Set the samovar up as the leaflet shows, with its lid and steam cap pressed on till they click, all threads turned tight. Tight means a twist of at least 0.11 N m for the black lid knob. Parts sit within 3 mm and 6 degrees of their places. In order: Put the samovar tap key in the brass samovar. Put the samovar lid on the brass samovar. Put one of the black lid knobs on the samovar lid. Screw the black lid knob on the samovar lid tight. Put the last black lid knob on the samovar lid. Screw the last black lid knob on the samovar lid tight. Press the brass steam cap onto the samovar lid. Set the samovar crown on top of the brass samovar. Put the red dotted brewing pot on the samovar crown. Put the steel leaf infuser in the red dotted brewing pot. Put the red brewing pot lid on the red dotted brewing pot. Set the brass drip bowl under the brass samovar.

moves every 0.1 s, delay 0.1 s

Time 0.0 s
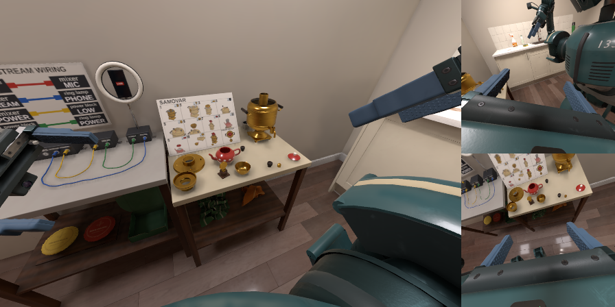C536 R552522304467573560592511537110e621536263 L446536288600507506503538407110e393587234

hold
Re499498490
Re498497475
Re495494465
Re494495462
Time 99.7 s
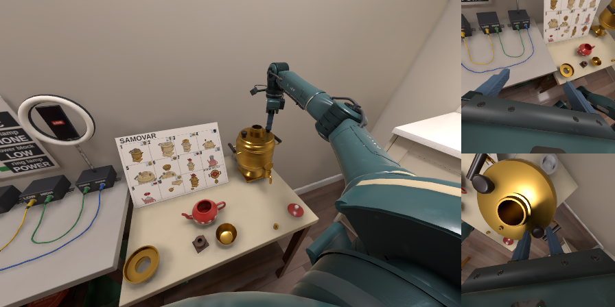C536 R542578408501600500510500599031e566541340 L376566258511570571599500485110e389575164

R500506500500439500500
R501507500500444500494
R500505500500465500500
R500502500500487500500
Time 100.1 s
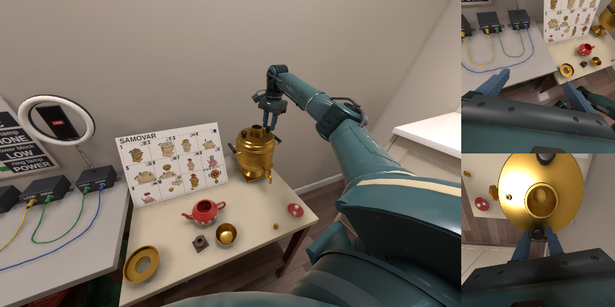C536 R542580408501600499430501572030e566541340 L376566258511570571599500485110e389575164

R500501500500498500494
hold
R500501500500500500494
R500501500500504500500
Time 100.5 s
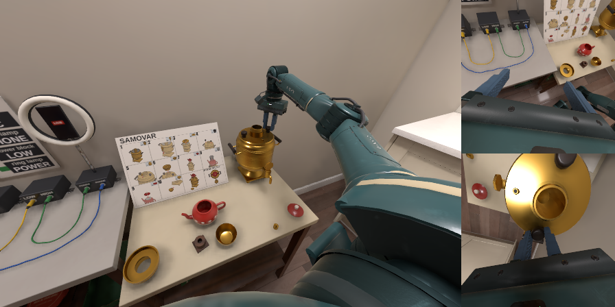C536 R542580408501600500422501563025e566541340 L376566258511570571599500485110e389575164

R500501500500525500500
R500501500500548500500
R500501500500558500500
R500501501499560500500
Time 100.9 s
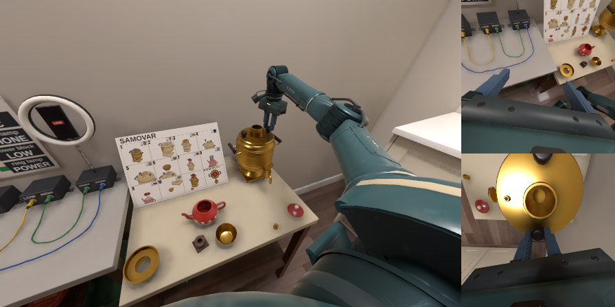C536 R542580408501600500449501586025e566541340 L376566258511570571599500485110e389575164

R500501501499561500500
R500501501500561500500
R500501501500561500500
R500501501500560500500
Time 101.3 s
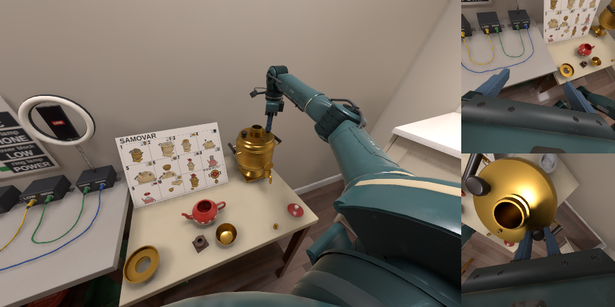C536 R542580409501600499535500594025e566542340 L376566258511570571599500485110e389575164

R500501501500561500500
R500501501500561500500
R500501501500561500500
R500501501500561500500
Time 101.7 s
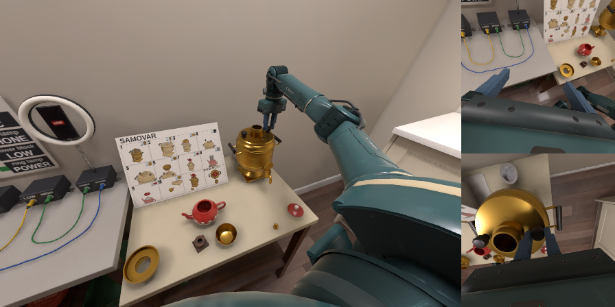C536 R542580408501600499595499531025e565542340 L376566258511570571599500485110e389575164

R500501501500560500500
R500501501500561500500
R500501501500561500500
R500501501500561500500
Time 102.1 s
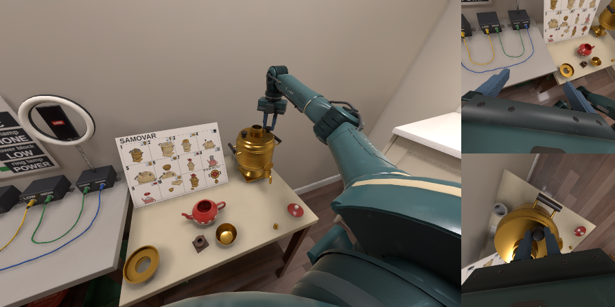C536 R542580408501600499584499446025e565543340 L376566258511570571599500485110e389575164

R500501501500561500500
R500501501500561500500
R500501501500561500500
R500501501500561500500
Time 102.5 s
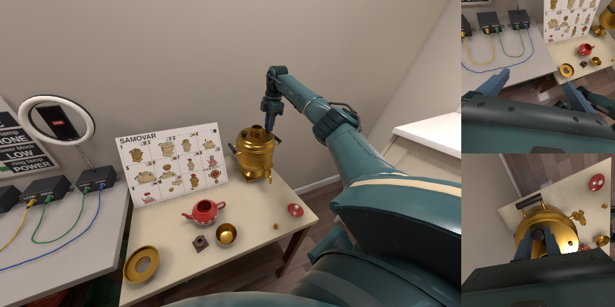C536 R542580408501600500510500400025e565544340 L376566258511570571599500485110e389575164

R500501501500561501500
R500501501500556501500
R500501501500536500500
hold
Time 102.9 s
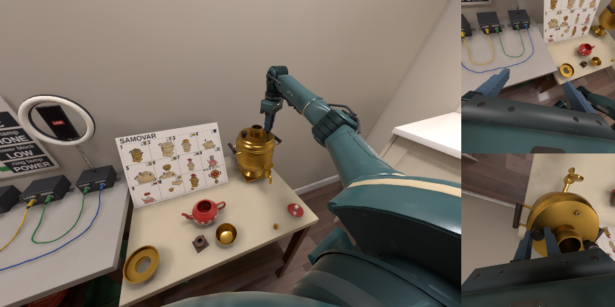C536 R542581408501600500430501428025e565545340 L376566258511570571599500485110e389575164

hold
hold
R500501501500500501510
R500501501500500501506
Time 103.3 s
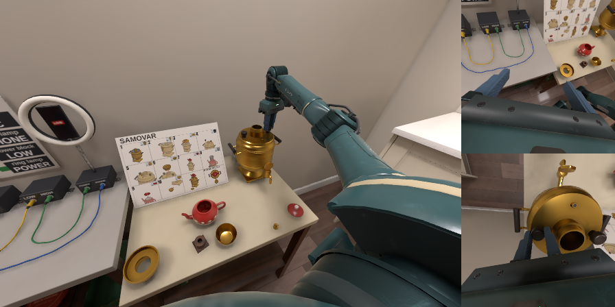C536 R542581408501600500422501437025e564545340 L376566258511570571599500485110e389575164

hold
hold
R500498500500487500500
R500495500500464499500
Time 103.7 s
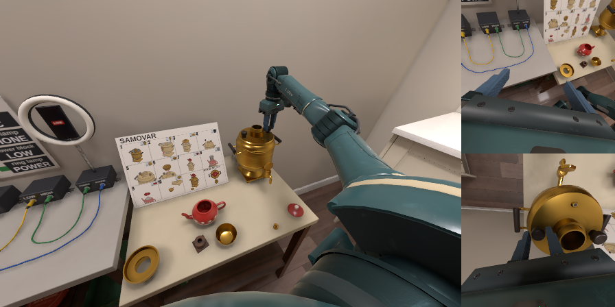C536 R542581409500600500423500436031e564545340 L376566258511570571599500485110e389575164

R500493500500447499500
R500493499500441500500
R500496500500441500500
R500498500501441500500
